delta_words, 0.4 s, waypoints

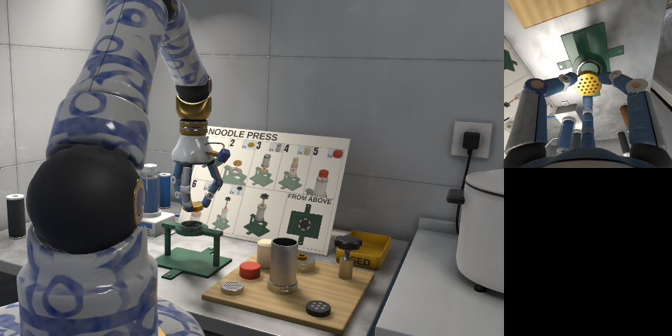R -119 282 1024, 0 100 0, -94 0 -35, 37, tips 0 -27 146, 23 13 146, -23 13 146. Base. Camera 1202, 1 19 98, 100 -4 0

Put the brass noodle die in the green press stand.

R left 1 down 31 near 2 tipaway 0 close 15t500506498i492495497m507496497 B500500500
